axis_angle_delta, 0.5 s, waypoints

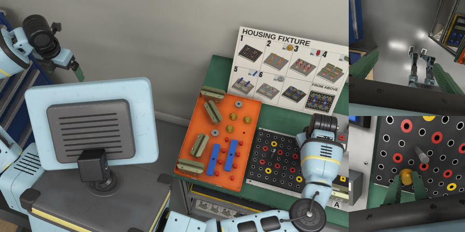R 539 -542 51, 0 1 -100, -55 83 0, 23. L 414 293 361, 0 0 -100, 0 -100 0, 110. Base. Camera -37 -343 1294, 40 22 -89, 35 -93 -8

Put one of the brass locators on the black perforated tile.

right position: 0.0 0.0 -0.9; gripper: 0.0
left position: 0.0 0.0 0.0
base: 0.0 0.0 0.0
